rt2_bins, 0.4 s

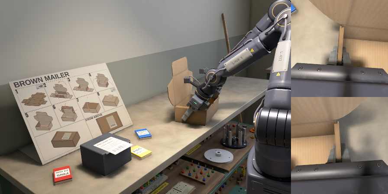R 493 -150 872, 55 10 -83, 18 -98 0, 9. L 456 57 878, 56 10 -82, 18 -98 0, 10. Base. Camera -99 1005 1297, 61 -74 -28, -78 -62 -5

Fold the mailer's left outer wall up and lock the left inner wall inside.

0 128 128 128 128 128 128 237 128 128 128 127 127 129 240 128 128 128
